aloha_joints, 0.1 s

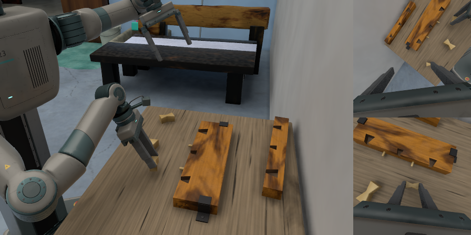R joints 58 4 -77 115 -142 102 66, 501 133 57, 38 20 -90, 48 -88 0, 45. L joints 102 96 -68 143 -86 98 14, 379 474 313, 42 10 -90, -45 -84 -30, 128. Torso joints 692. Base. Camera 986 -483 684, -46 73 -51, 85 52 -2
[1.785, 1.683, -1.193, 2.493, -1.503, 1.717, 0.246, 1.00, 1.006, 0.073, -1.342, 2.007, -2.479, 1.789, 1.150, 0.35, 0.692, 0.000, 0.000, 0.000]

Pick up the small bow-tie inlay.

[1.784, 1.684, -1.194, 2.494, -1.504, 1.715, 0.246, 1.00, 1.120, 0.096, -1.352, 2.053, -2.352, 1.794, 1.225, 0.24, 0.692, 0.000, 0.000, 0.000]
